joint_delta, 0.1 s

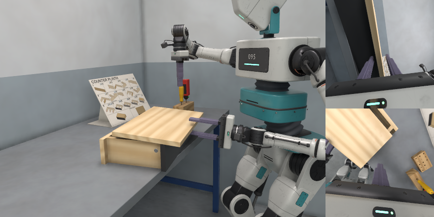R joints 106 66 -80 119 -72 108 -124, 359 -291 248, 0 0 -100, 0 -100 0, 0. L joints -2 34 -52 121 98 20 9, 419 -8 109, 78 -62 8, -7 5 100, 46. Torso joints 322. Base. Camera 846 972 420, -29 -93 -21, -95 30 -3

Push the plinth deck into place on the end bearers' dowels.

R500500500500500500500501 L459540505532429515564500 B500500500
